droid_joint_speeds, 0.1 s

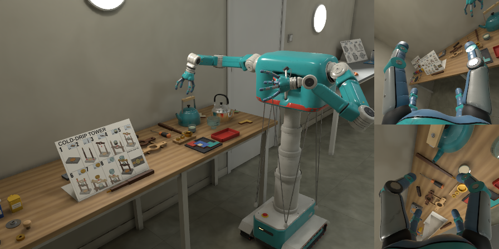R joints -22 83 33 110 -108 90 119, 330 -625 297, 24 -25 -94, 36 92 -15, 101, tips 0 -57 123, 56 0 123, 0 57 123, -57 0 124. L joints 41 46 -24 132 -115 43 -79, 425 60 446, 43 -89 -14, -90 -43 -1, 126, tips 0 73 123, 73 0 123, 0 -73 123, -73 0 123. Torso joints 501. Base. Camera 1790 947 864, -64 -68 -36, -72 70 -4

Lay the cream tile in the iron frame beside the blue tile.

[-0.60, -0.59, 0.84, 0.02, -0.27, 0.19, -0.51, 0.19, 0.000, 0.000, 0.000, 0.000, 0.000, 0.000, 0.000, 0.000, 0.000, 0.000, 0.000, 0.000, 0.00, 0.00, 0.00, -0.02, 0.02, -0.01, -0.02, 0.00, 0.000, 0.000, 0.000, 0.000, 0.000, 0.000, 0.000, 0.000, 0.000, 0.000, 0.000, 0.000, 0.000, 0.000, 0.000, 0.00]
